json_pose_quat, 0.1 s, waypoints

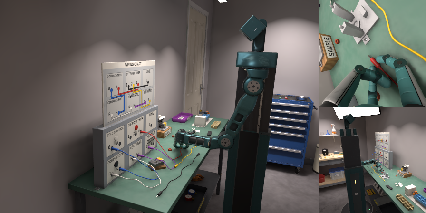R -77 -436 870, -61 -20 -76, 73 23 -64, 29, tips 0 29 106, 17 10 152, -17 10 152. Base. Camera 1483 82 1504, -89 -40 -21, -41 91 3
{"arm": {"position": [-0.077, -0.436, 0.870], "rotation": [0.200, -0.556, -0.757, 0.279], "gripper": 0.029, "thumb": [0.000, 0.029, 0.106], "index": [0.017, 0.010, 0.152], "middle": [-0.017, 0.010, 0.152]}, "base": [0.000, 0.000, 0.000]}

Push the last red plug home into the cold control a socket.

{"arm": {"position": [-0.077, -0.436, 0.867], "rotation": [0.200, -0.556, -0.758, 0.277], "index": [0.017, 0.011, 0.154], "middle": [-0.018, 0.011, 0.154]}}
